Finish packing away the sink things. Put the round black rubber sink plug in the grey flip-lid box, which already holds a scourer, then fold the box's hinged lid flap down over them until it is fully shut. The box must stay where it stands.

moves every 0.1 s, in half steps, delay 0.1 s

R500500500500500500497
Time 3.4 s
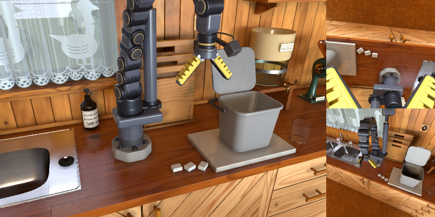C526 R523559407499600501406500466088e494502444

R489506503500502500500
R471518509502504501492
R446532517506508500500
R424544523508510500492
R410548526508512500500
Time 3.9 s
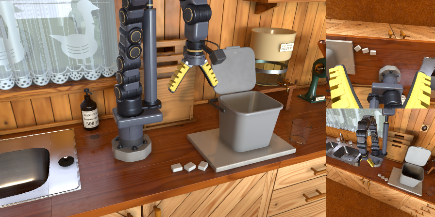C526 R514564409500600503404501471075e490502445

R407552529508514500492
R405552529508516502500
R405554531510516503491
R407554529508516500500
R407556531508516500491
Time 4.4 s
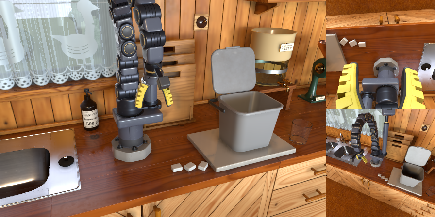C526 R489579417500599511401502484058e472504449

R407556529508516500500
R407554531508516500491
R407554531506518500500
R406556533506520500494
R408556534506520500500
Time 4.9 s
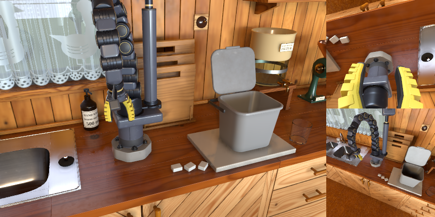C526 R464594426504598518400504500041e455510450

R408556534506520500500
R410558536506518500500
R411560539506518500500
R411558539504520501500
R413558541504520501500
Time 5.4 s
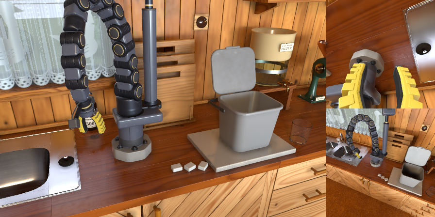C526 R440610436509597522402504519040e438518450

R414560543504520501500
R415560546503518503500
R419562549501518504500
R422562552501518504500
R424560552501516504500
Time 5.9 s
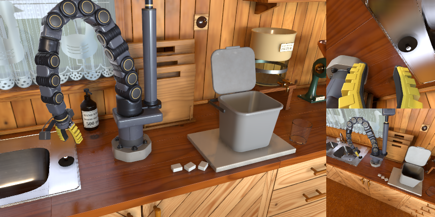C526 R417626448512597523407503536040e418530450

R428558551500514506500
R442548540498512506500
R459534530499510504500
R477518517
R492508506
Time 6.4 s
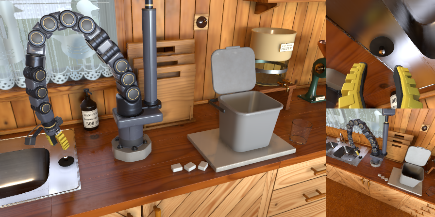C526 R402639460511597521412500547040e402542456

hold
hold
R502502501
R503514503
R507528506
R508540510
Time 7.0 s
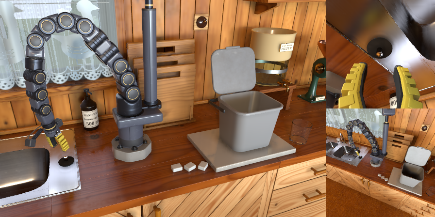C526 R402642460511597521411500547040e401544455

R508548510
R508546510
R506538510
R502530507
R503524505
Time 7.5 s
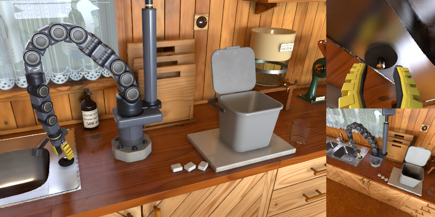C526 R404654463511597521412500547040e398556450

R501514502
hold
R500500500
R501500498500500500460
hold
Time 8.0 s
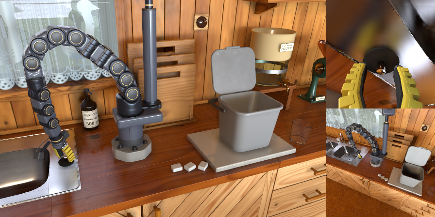C526 R404655464511597521412499547040e398558450

R500500500
hold
hold
hold
hold
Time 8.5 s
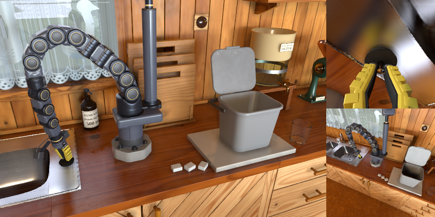C526 R404655463511597521412499547006e398558450

hold
R497482497
R496460493
R495450488
R496452491
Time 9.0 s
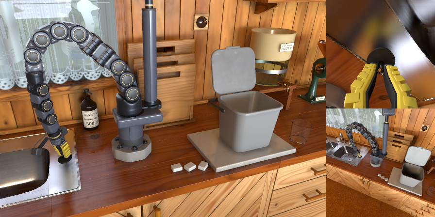C526 R404648462511597521411499547004e400551452

R496470493
hold
hold
hold
R515484491501496498500
R530468481500490494500
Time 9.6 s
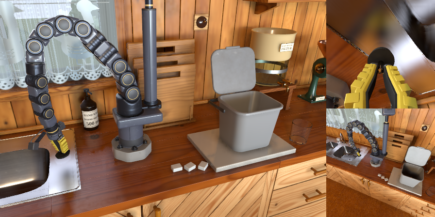C526 R403644461511597521411500547004e401547453

R545450471499484489500
R559438466499478487500
R568430462500476485500
R572428461500476485500
R576428462500474485500e550452513
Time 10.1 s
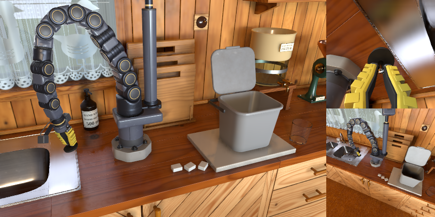C526 R418629452516596523405509530004e415532454

R580430465502474486500e548458513
R580432470501474488500
R582434472501474490500
R585436475503472490500
R587436477503470490500
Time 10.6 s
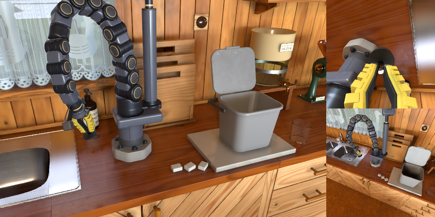C526 R440610443520594528402519505004e429521456

R590440482502470492500
R592444487502470494500
R597448493501470496500
R599450495501468498500
R601454502501466498500
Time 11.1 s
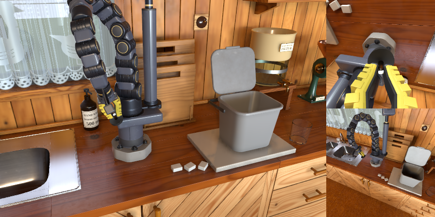C526 R462596440516593534405524481004e441515455

R603460509501466498500
R604464513498466499500
R605468519498466501500
R605474526499466502500
R604480530497466503500
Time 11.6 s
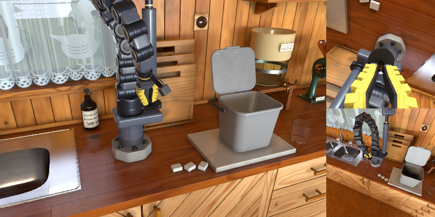C526 R489585442504593537416523451004e460509451

R605484532495466503500
R604490538495466503500
R603494542495468503500
R602496546495468503500
R599502549495466503500
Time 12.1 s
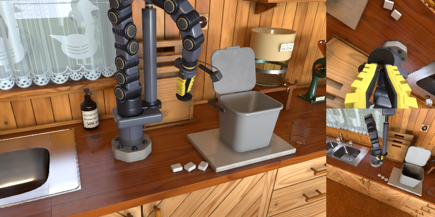C526 R517581451490594532434518427004e487506453

R599504549494466500500
R596508552494466500500
R595510554492464500500
R593516556492464498500
R590518557492464498500
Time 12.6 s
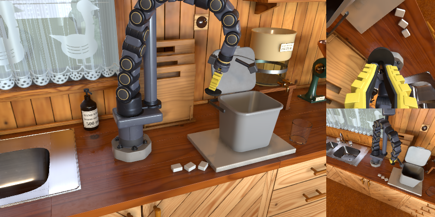C526 R544582465479595521461512409004e514510465

R588518558493464496500
R586520560493464496500
R584522559493464494500
R582524559493464494500
R575524559496464493500
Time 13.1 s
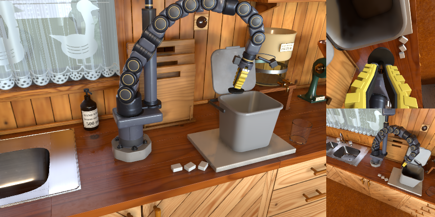C526 R568587481477597507495505400004e536519480

R573524559496464493500
R568524555496466491500
R563522552498468491500
R548516538500476494500
R531514525499484496500
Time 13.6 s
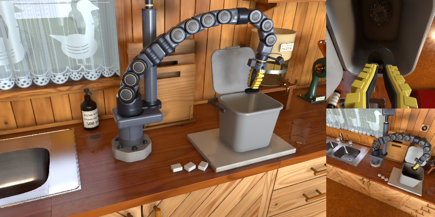C526 R589594497483598496529501404004e552534494

hold
R505500503501498498500
hold
R501500498
R499504498
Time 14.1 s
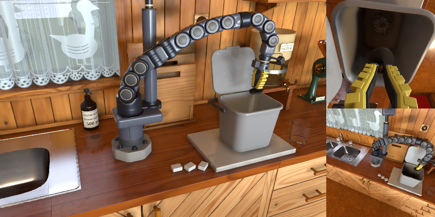C526 R592595499486599495534500406004e553535495

R495522497
R491544496
R489570493
R491588494500502500500
R493598496
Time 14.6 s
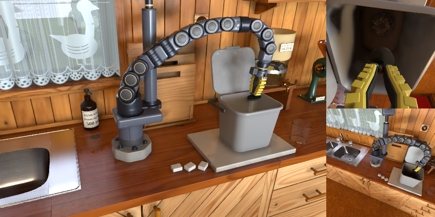C526 R590604498486599495534500406004e553538495

R496598499
R498598499
R500590500
R500570500
R500552500
